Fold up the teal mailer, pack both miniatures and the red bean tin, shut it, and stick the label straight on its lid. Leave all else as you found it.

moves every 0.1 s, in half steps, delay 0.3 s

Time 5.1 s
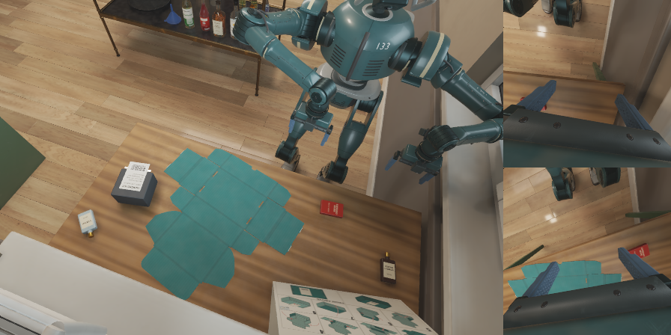C560 R555701396500600499589500455110e502632447 L642716368500600500590500456110e712673393

hold
B501499500
B503495500
B505490500
B507485499
B510480499
B513476499
B515472499
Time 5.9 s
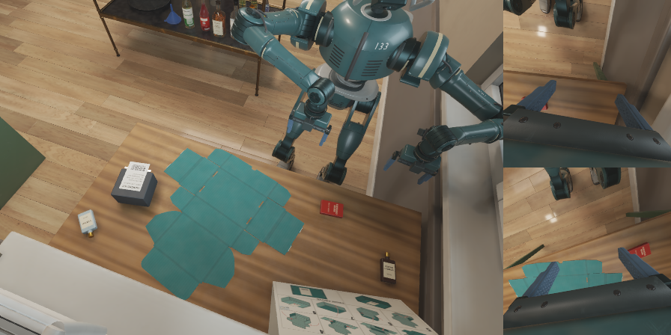C560 R552701396500600499589500455110e498632447 L639716368500600500590500456110e707673393

B516469499
B517466499
B518464499
B519463499
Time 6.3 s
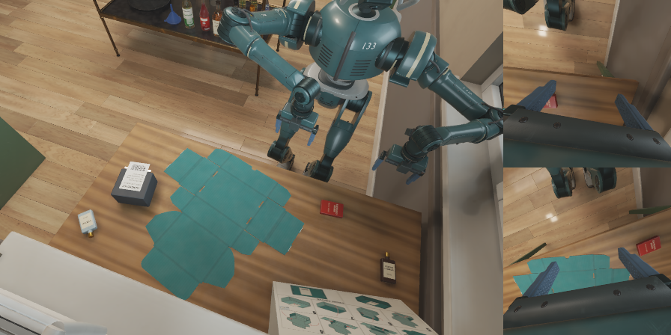C560 R539701396500600499589500455110e484632447 L626716368500600500590500455110e694673393

B520463499
B520463499
B519463499
B518465499
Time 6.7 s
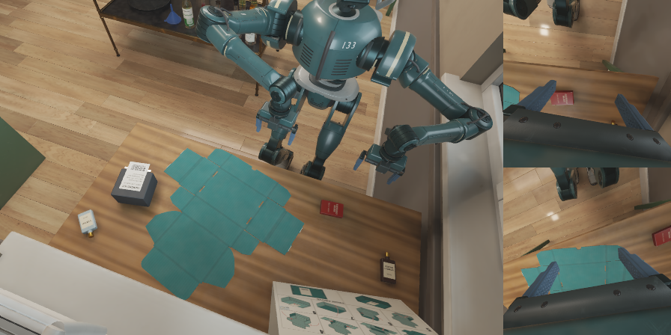C560 R524701396500600499589500455110e471632448 L611716367500600500589500455110e681673392

B517467499
B515470499
B514473499
B512477499
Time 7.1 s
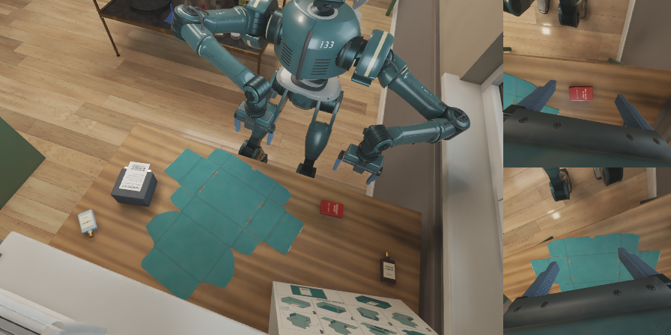C560 R504701396500600499589500454110e449632448 L590716367500600500589500455110e658673391

B510482499
B507486500
B505491500
hold
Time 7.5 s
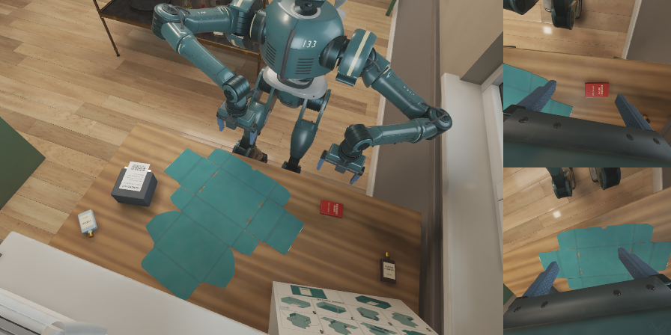C560 R491701396500600499589500454110e438632448 L577716367500600500589500455110e647673391

hold
hold
hold
hold
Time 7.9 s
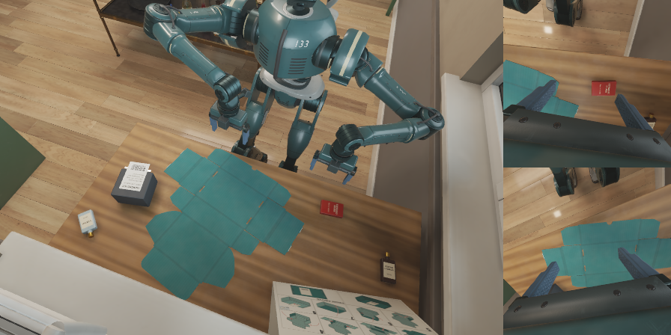C560 R487701396500600499589500454110e435632448 L574716367500600500589500455110e644673391

R500498500 L500498500
R500486500e500486500 L500486500e500486500
R500468500e500468500 L500468500e500468500
R500454500e500456500 L500454500e500456500
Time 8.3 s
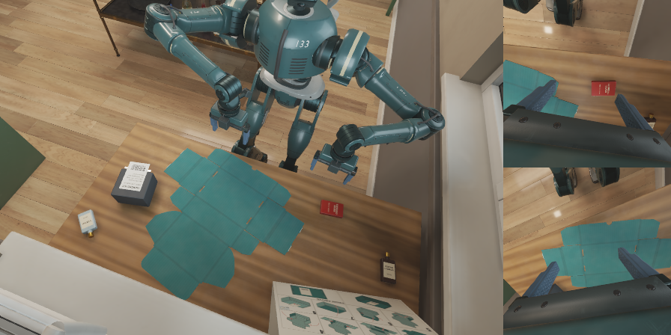C560 R487701396500600499589500454110e435632448 L574716367500600500589500455110e644673391

R500450500e500454500 L500450500e500454500
R500452500e500454500 L500452500e500454500
R500464500e500458498 L500464500e500458500
R500482500e500476498 L500482500e500474500
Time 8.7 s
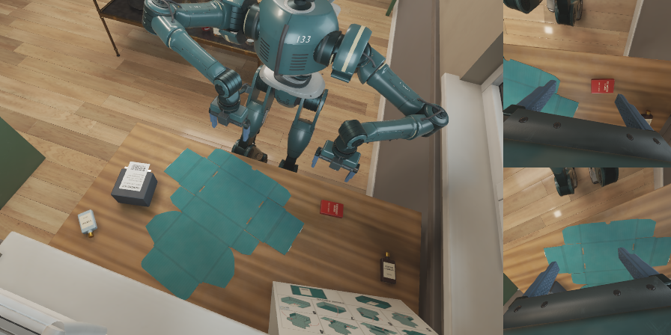C560 R488695396500600499589500454110e435627448 L574710367500600500589500455110e644667391

L500496500
hold
hold
hold
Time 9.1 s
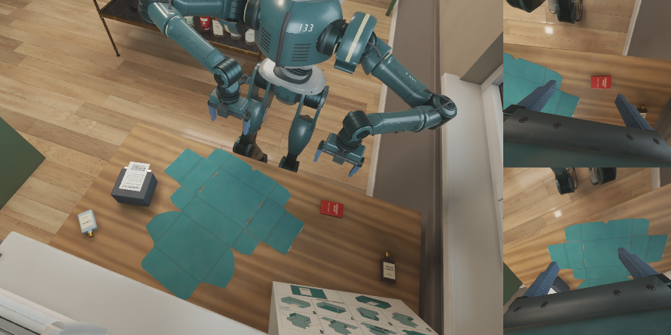C560 R487687396500600499589500454110e435618448 L574702367500600500589500455110e644659391

hold
R502500500
R508500502502504496500
R520502505502508490500
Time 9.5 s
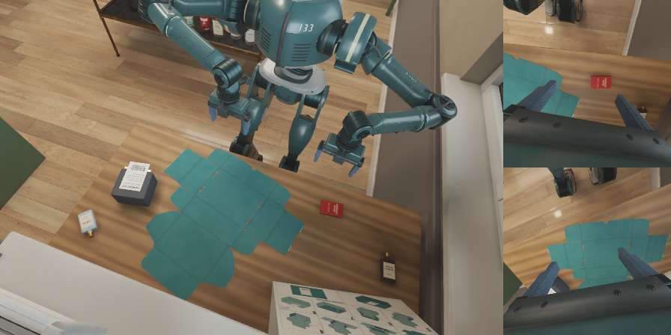C560 R488688396500600499589500454110e435619448 L574702367500600500589500455110e644659391

R530504507503514482500
R542506509507520476500e494512500
R554504508509526470500e496514498
R566498510513530464500e494520498
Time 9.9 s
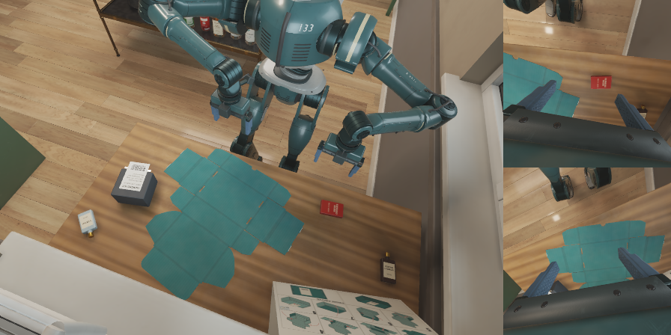C560 R491688397507600501586494449110e434620448 L574702367500600500589500455110e644659391

R576492512517538458500e490526500
R582484510523544453500e488532500
R584474508529550449500e490532500
R586462502536556445500
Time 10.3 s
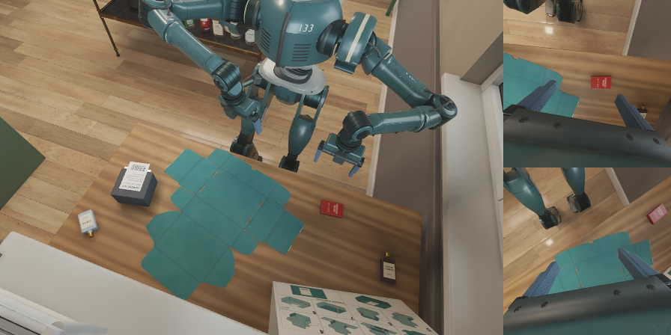C560 R505688399534594506568480430110e433624447 L574702367500600500589500455110e644659391

R584450494544560441500
R578438484552564438500
R567428472562568436500e488542506
R549422459572568434500e488544508
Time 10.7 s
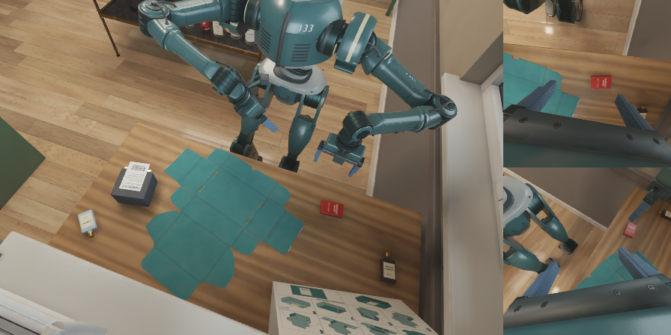C560 R521682400565576507532481407110e432630447 L574702367500600500589500455110e644659391

R530420443582568430500e488554510
R508426432590568427500e488554512
R484438420600566425500
R461456411608562421500
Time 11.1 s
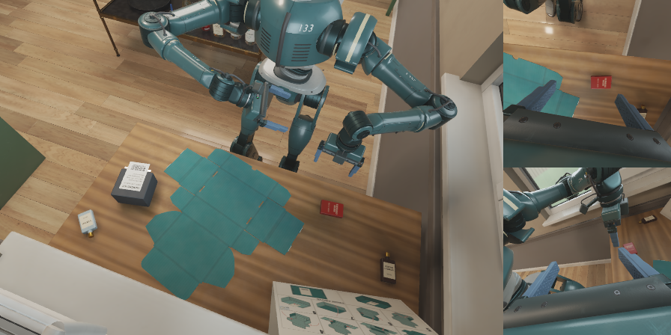C560 R534664391595530491480536409110e429642448 L574702367500600500589500455110e644659391

R441478406612560419500
R423510408620558415500
R412542416622556413500
R408574433624554410500
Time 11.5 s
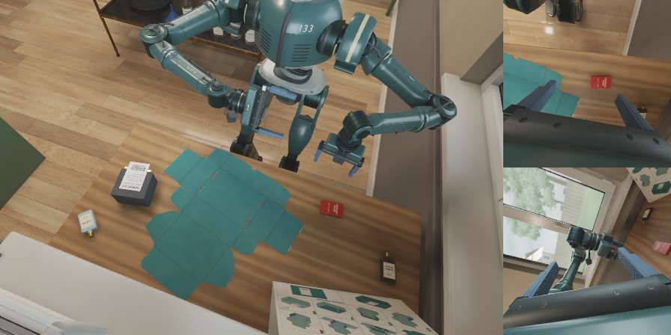C560 R527654372589497454490596475110e427654452 L574702367500600500589500455110e644659391

R411602453623552408500
R419624478623550408500
R432638500624552414500
R452626517608548437500
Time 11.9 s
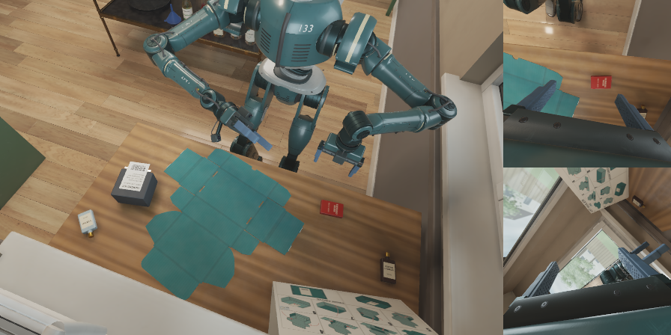C560 R508669357563506422556566550110e426666458 L574702367500600500589500455110e644659391

R469600523585542464500
R475574525570536482500
R475564531564536490500e512508488
R475554537558536494500e514510488
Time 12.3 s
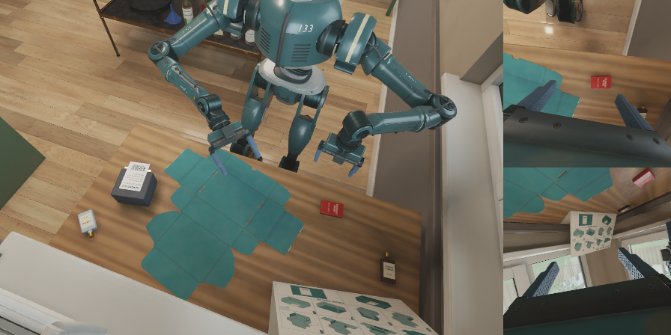C560 R498693359547540421587492548110e426673462 L574702367500600500589500455110e644659391

R477550545556534496500e514512490
R477542551552532499500e514512490
R478538555550532501500e512510490
R480530557546532503500e512508490
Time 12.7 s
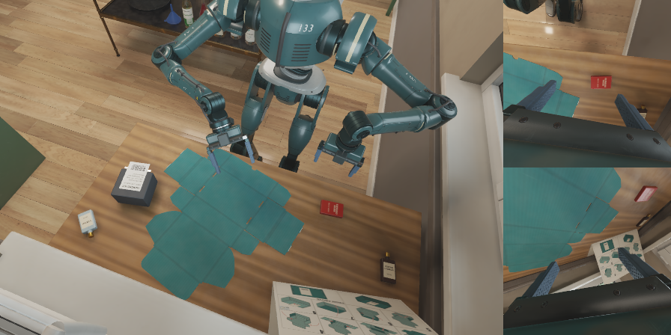C560 R492707367530573439595469510110e429677459 L574702367500600500589500455110e644659391

R478522555542530505500e512508490
R480516557540528505500e510508492
R481512553536524505500e510508492
R483508550532522507500e510506492
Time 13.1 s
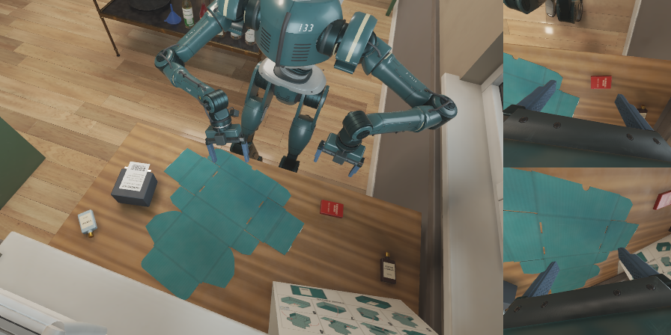C560 R488713378519589459594471480110e431678458 L574702367500600500589500455110e644659391

R483504546528520507500e510506494
R485500542526518507500e508506494
R487498538522516507500e508506494
R489498530518512507500e506504496
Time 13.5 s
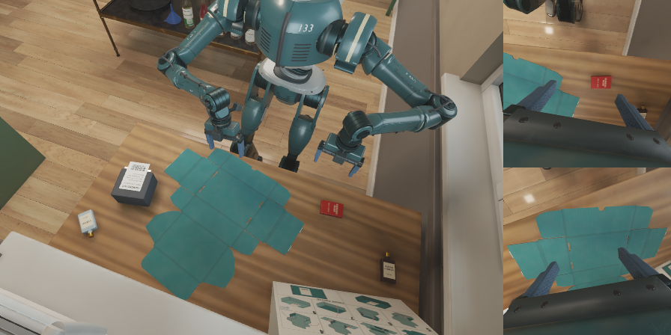C560 R483715390508598482588485456110e434680457 L574702367500600500589500455110e644659391

R491498526514510506500e506502496
R493498520512508506500e504502498
R494498514508506504500e504502496
R496498506504504502500
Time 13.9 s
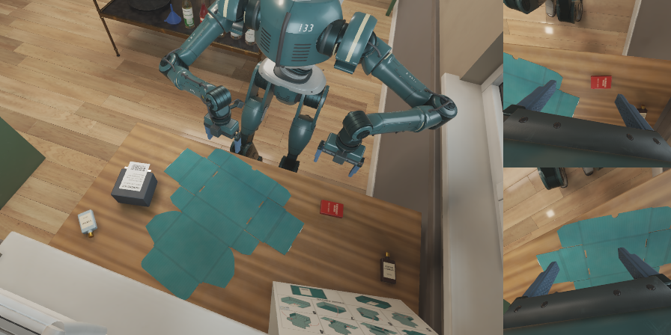C560 R481715396502600495584495447110e435681456 L574702367500600500589500455110e644659391

hold
hold
R500500500
hold
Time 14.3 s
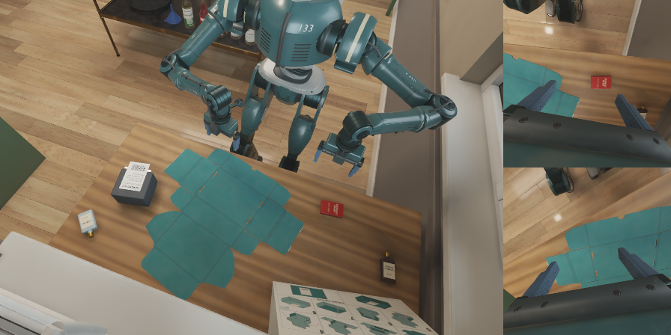C560 R480714399500600500582500443110e435682455 L574702367500600500589500455110e644659391

hold
L498500502
L490502504502498504500
L480504507504496508500
L470506511508494514500
L458504517511492518500
L447504524515490522500e494502494
L437502528517488526500
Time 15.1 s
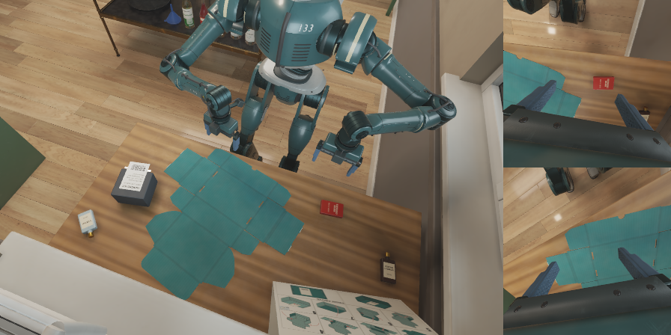C560 R480714399500600500582500443110e435682455 L572703367497600502590503456110e644660391

L429496532521484529500
L419492538527480533500e486512492
L413486540533476535500e486512492
L407476541537474537500e486514492
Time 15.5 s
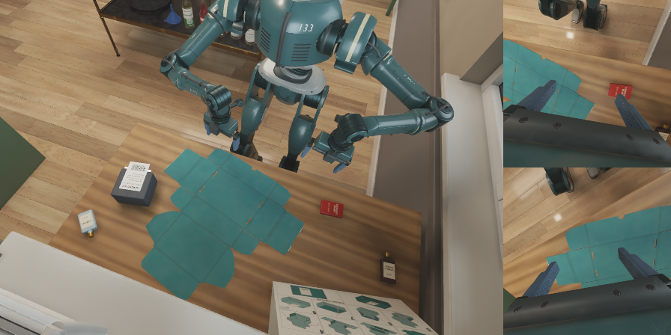C560 R480714399500600500582500443110e435681455 L559703373479597512591524465110e641662389

L401464543543470539500e482514491
L401454539551466537500e482514491
L401442535557462536500e480516491
L403434525563460536500e478518491
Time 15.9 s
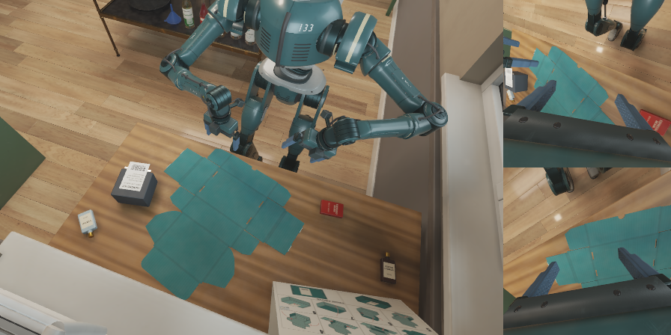C560 R480714399500600500582500443110e435681455 L542700380455585527586550487110e639664388

L406426515571458534500e476520491
L410420501579456532500e474520491
L416422484585454528500e472524493
L425428466589454525500e472522493
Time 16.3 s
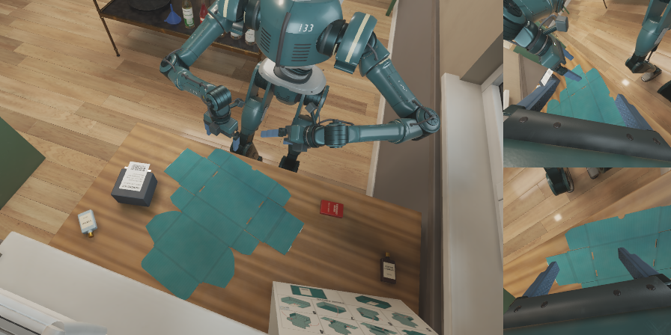C560 R480714399500600500582500443110e435682455 L521689388426555539567566533110e634667385

L435438450595454521500e472522493
L442452434599454517500e470522493
L450472421602454515500e468524495
L458494413604452513500
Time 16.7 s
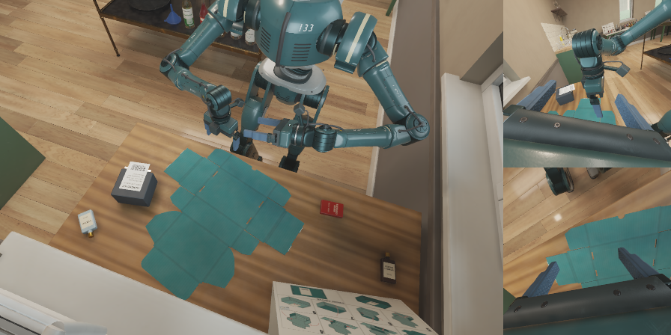C560 R480714399500600500582500443110e435682455 L502671383405509529530532590110e626673383

L467518409608452509500
L477538411614452509500
L488560418612454507500
L496582430612452505500
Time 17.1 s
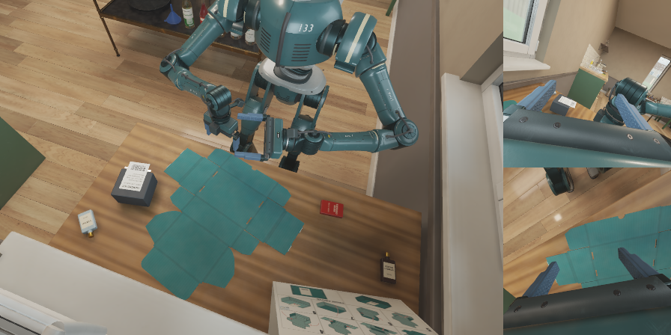C560 R480714399500600500582500443110e435681455 L491666366401490493497460592110e619677381

L504596440612450503500e468514497
L522590441612446505500e474502493
L538574445608440509500e480494491
L549572457606434511500e482492491
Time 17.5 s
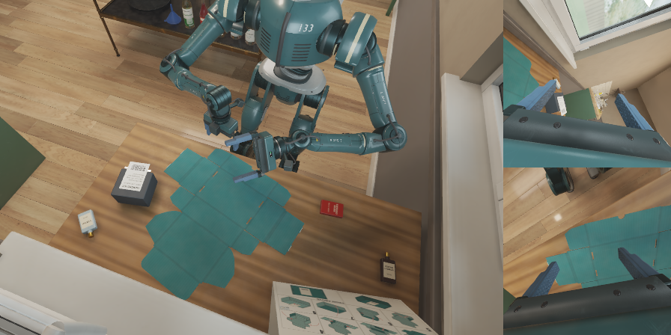C560 R480714399500600500582500443110e435681455 L489680350410508456479406527110e612682381

L551572475598434509500e484492492
L554568492592434507500e484494492
L554562512584436504500e486494492
L553554525576438500500e486492492
